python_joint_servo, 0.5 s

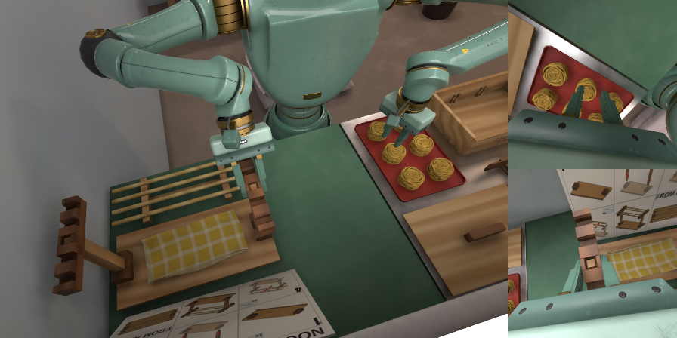R joints 116 59 -96 121 -135 85 34, 556 -236 239, 57 8 -82, 14 -99 0, 30. L joints 118 40 -114 127 115 -85 45, 406 149 117, 2 -1 -100, -90 -43 -1, 30. Torso joints 239. Base. Camera 825 -229 731, -54 0 -84, 13 99 -9
right.servo_j([2.019, 1.027, -1.667, 2.114, -2.353, 1.483, 0.586])
right.gripper.move(0.030)
left.servo_j([2.056, 0.696, -1.988, 2.218, 2.002, -1.476, 0.782])
left.gripper.move(0.030)
torso.move(0.239)
base.move(0.000, 0.000, 0.000)

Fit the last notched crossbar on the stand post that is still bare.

right.servo_j([2.020, 1.023, -1.667, 2.107, -2.344, 1.487, 0.580])
right.gripper.move(0.046)
left.servo_j([2.057, 0.696, -1.987, 2.219, 2.002, -1.476, 0.783])
